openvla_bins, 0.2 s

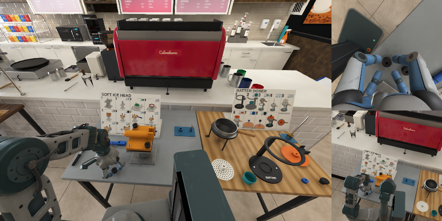R -285 308 692, 0 77 64, 6 -64 76, 45, tips 0 -32 157, 32 0 157, 0 32 158, -32 0 157. Base. Head -98 39. Camera 723, 0 -77 -64

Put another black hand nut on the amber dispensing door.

128 138 136 126 129 127 72 128 128 128 128 128 128 128 128 128 128 128 128 128 128 128 128 128
